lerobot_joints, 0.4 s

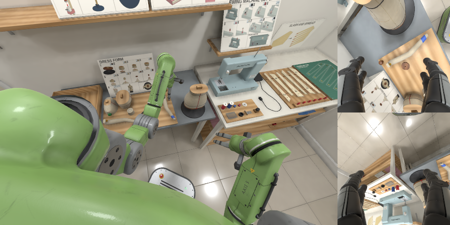R joints -5 -55 69 115 127 137 42, 371 -181 1028, 37 0 -93, 0 100 0, 126, tips 18 -74 147, 18 74 147, -18 74 147, -18 -74 147. L joints 5 13 36 75 52 -136 48, 611 239 991, 28 1 -96, -96 -2 -28, 126, tips 19 74 147, 18 -74 147, -18 -73 146, -18 73 147. Torso joints 760. Base. Camera 95 27 1592, 48 21 -85, 40 -92 0
{"right_j1.pos": -4.7, "right_j2.pos": -55.4, "right_j3.pos": 69.2, "right_j4.pos": 115.5, "right_j5.pos": 126.6, "right_j6.pos": 136.8, "right_j7.pos": 42.2, "right_grip.pos": 100, "right_thumb_x.pos": 18.4, "right_thumb_y.pos": -73.9, "right_thumb_z.pos": 146.7, "right_index_x.pos": 18.4, "right_index_y.pos": 73.7, "right_index_z.pos": 146.7, "right_middle_x.pos": -18.4, "right_middle_y.pos": 73.7, "right_middle_z.pos": 146.7, "right_ring_x.pos": -18.4, "right_ring_y.pos": -73.7, "right_ring_z.pos": 146.7, "left_j1.pos": 4.8, "left_j2.pos": 12.5, "left_j3.pos": 35.5, "left_j4.pos": 75.0, "left_j5.pos": 51.7, "left_j6.pos": -136.0, "left_j7.pos": 47.9, "left_grip.pos": 100, "left_thumb_x.pos": 18.8, "left_thumb_y.pos": 73.6, "left_thumb_z.pos": 146.8, "left_index_x.pos": 18.4, "left_index_y.pos": -73.7, "left_index_z.pos": 146.6, "left_middle_x.pos": -18.4, "left_middle_y.pos": -73.3, "left_middle_z.pos": 146.4, "left_ring_x.pos": -18.4, "left_ring_y.pos": 73.5, "left_ring_z.pos": 146.8, "t1.pos": 760.4, "forward.pos": 0.0, "left.pos": 0.0, "turn_left.pos": 0.0}

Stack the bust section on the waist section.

{"right_j1.pos": -4.7, "right_j2.pos": -55.3, "right_j3.pos": 69.2, "right_j4.pos": 115.5, "right_j5.pos": 126.6, "right_j6.pos": 136.8, "right_j7.pos": 42.2, "right_grip.pos": 100, "right_thumb_x.pos": 18.4, "right_thumb_y.pos": -73.8, "right_thumb_z.pos": 146.7, "right_index_x.pos": 18.4, "right_index_y.pos": 73.6, "right_index_z.pos": 146.7, "right_middle_x.pos": -18.4, "right_middle_y.pos": 73.6, "right_middle_z.pos": 146.7, "right_ring_x.pos": -18.4, "right_ring_y.pos": -73.6, "right_ring_z.pos": 146.7, "left_j1.pos": 14.1, "left_j2.pos": 8.3, "left_j3.pos": 31.7, "left_j4.pos": 82.6, "left_j5.pos": 47.1, "left_j6.pos": -132.9, "left_j7.pos": 19.9, "left_grip.pos": 100, "left_thumb_x.pos": 18.8, "left_thumb_y.pos": 73.5, "left_thumb_z.pos": 146.8, "left_index_x.pos": 18.4, "left_index_y.pos": -73.6, "left_index_z.pos": 146.6, "left_middle_x.pos": -18.4, "left_middle_y.pos": -73.8, "left_middle_z.pos": 146.4, "left_ring_x.pos": -18.4, "left_ring_y.pos": 72.9, "left_ring_z.pos": 147.0, "t1.pos": 760.4, "forward.pos": -0.1, "left.pos": 0.0, "turn_left.pos": 0.0}
